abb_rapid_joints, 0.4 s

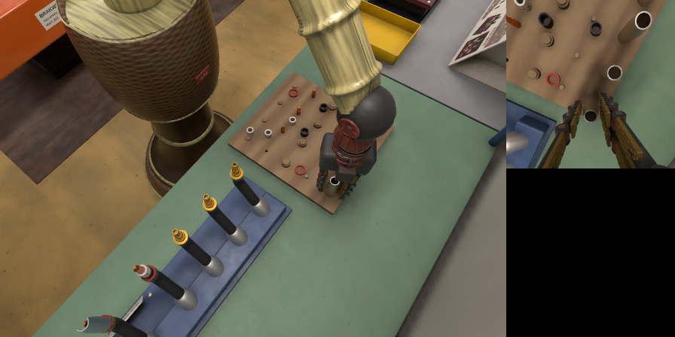R joints 10 36 32 73 0 40 54, 675 -111 40, 0 0 -100, 90 44 0, 33. Torso joints 266. Camera 719 -423 711, -29 33 -90, 82 58 -5
MoveAbsJ [9.9,35.7,32.0,72.6,0.2,39.6,53.7], vmax, fine, tool0;
g_MoveTo 32.5;
Set_torso [265.8];

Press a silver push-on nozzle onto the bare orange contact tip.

MoveAbsJ [9.9,35.6,32.1,72.6,0.1,39.6,53.7], vmax, fine, tool0;
g_MoveTo 11.7;
